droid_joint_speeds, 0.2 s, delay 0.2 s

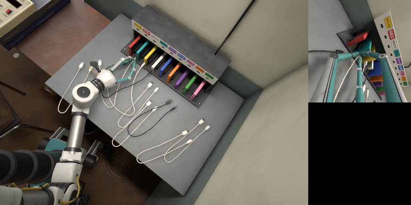R joints -8 11 -18 93 -66 -39 139, 601 -274 49, 90 -33 -29, -15 -84 52, 2, tips 0 -7 199, 5 2 198, -8 5 199. Torso joints 465. Base. Camera 180 -464 841, 32 3 -95, 33 -94 8

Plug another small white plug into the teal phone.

[0.02, 0.00, 0.01, -0.03, 0.00, 0.02, 0.01, 1.00, 0.000, 0.004, -0.005, 0.007, 0.004, 0.001, 0.000, 0.000, 0.000, 0.000, 0.000, 0.000, 0.00]
